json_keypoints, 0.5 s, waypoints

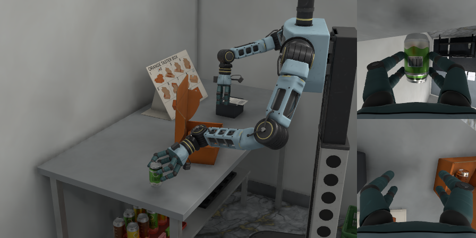R 385 -267 136, 0 26 -97, -1 97 26, 86, tips 19 -51 131, 19 51 131, -19 51 131, -19 -51 131. L 538 391 91, 63 65 -42, -73 69 -3, 43, tips 19 30 131, 19 -30 131, -19 -29 131, -19 30 131. Base. Camera 126 1829 922, 21 -90 -38, -98 -22 0
{"right": {"points": [385.1, -298.0, 251.6, 385.3, -318.0, 121.9, 384.0, -215.5, 149.6], "thumb": [19.0, -51.1, 130.7], "index": [18.6, 51.2, 131.1], "middle": [-18.6, 51.1, 131.1], "ring": [-18.6, -51.0, 131.2]}, "left": {"points": [462.8, 312.5, 141.7, 515.4, 412.5, 90.3, 561.6, 369.0, 92.0], "thumb": [18.7, 30.0, 130.8], "index": [18.6, -29.6, 130.8], "middle": [-18.6, -29.1, 130.8], "ring": [-18.6, 30.5, 130.8]}, "base": [0.0, 0.0, 0.000]}

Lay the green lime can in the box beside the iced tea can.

{"right": {"points": [384.7, -298.3, 251.7, 384.9, -318.6, 121.9, 383.6, -215.6, 149.6], "thumb": [18.9, -52.0, 130.6], "middle": [-18.6, 51.4, 131.0], "ring": [-18.6, -51.5, 131.2]}, "left": {"points": [380.2, 221.5, 206.3, 429.4, 293.8, 120.7, 469.0, 277.6, 143.4], "thumb": [18.6, 19.1, 128.4], "index": [18.6, -12.0, 126.2], "middle": [-18.6, -12.7, 126.2], "ring": [-18.6, 14.6, 127.2]}, "base": [-0.1, 0.1, 0.000]}
